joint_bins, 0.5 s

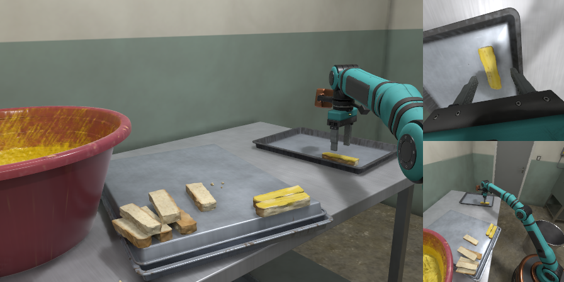R joints -7 43 43 0 93 -43, 1046 116 68, 0 0 -100, -76 65 0, 72. Camera -231 387 442, 95 12 -27, 12 -99 -3

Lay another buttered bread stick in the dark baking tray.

117 85 187 129 113 69 168
